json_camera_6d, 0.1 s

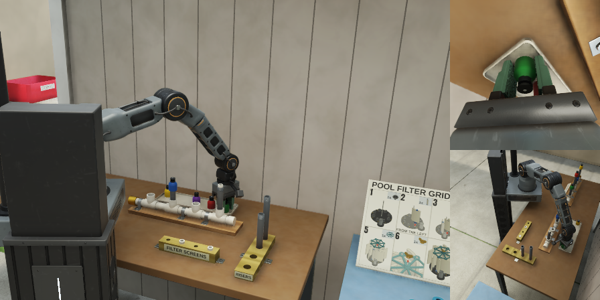R 1 221 1714, -3 95 32, -76 19 -62, 31. Base. Camera 774, 3 -95 -31
{"arm": {"position": [0.001, 0.221, 1.714], "rotation": [0.648, 0.259, -0.717, -0.761, 0.185, -0.621], "gripper": 0.031}, "base": [0.000, 0.000, 0.000]}

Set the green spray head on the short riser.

{"arm": {"position": [0.002, 0.187, 1.702], "rotation": [0.648, 0.258, -0.717, -0.762, 0.187, -0.621], "gripper": 0.027}, "base": [0.000, 0.000, 0.000]}
